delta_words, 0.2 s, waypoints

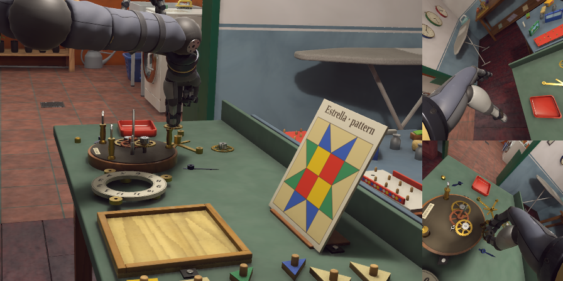R -67 325 1277, 0 100 0, -3 0 100, 10, tips 15 33 124, 24 57 126, 6 59 126, -10 42 56, -22 42 51. L -175 120 1622, 0 100 0, -83 0 -56, 96, tips 15 12 123, 21 -106 124, 4 -106 125, -13 -107 122, -28 -104 102. Base. Camera 1230, 1 28 96, 100 -5 0

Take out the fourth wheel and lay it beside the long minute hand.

R right 66 down 58 away 20 tipaway 1 cw 29 close 10t501513496i498492497m500494497r500500500l501499501 L right 0 B500500500
